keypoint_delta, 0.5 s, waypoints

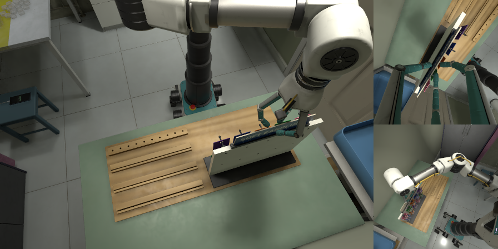R 221 547 264, 0 100 0, -29 0 96, 27, tips 0 -19 200, 17 10 199, -17 10 200. Base. Camera 889, -3 90 44, 100 4 0

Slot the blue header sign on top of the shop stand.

R500505500499501507502501494t500506500i496498500m504497500 B500500500
